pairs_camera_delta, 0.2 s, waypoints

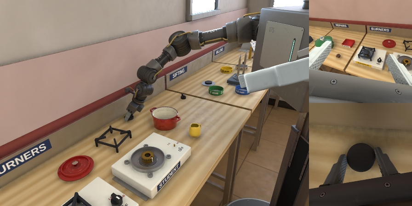R -146 74 1189, -45 70 56, 35 -44 83, 56. L 130 -30 280, -91 23 34, 32 -11 94, 110. Camera 1464, -6 -89 -45

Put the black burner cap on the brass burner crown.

R: position x=+0 y=+0 z=+0 grip=-11 | L: position x=+0 y=+0 z=+0
